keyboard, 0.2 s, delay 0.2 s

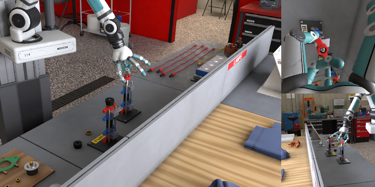R -25 622 1447, 35 93 -7, 10 -12 -99, 126, tips 0 -49 146, 108 -35 132, 67 93 132, -30 39 148, 20 6 93. Camera 1670, 2 44 90, 100 -5 0

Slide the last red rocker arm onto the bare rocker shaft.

> a1 f4 k1 l4 x15
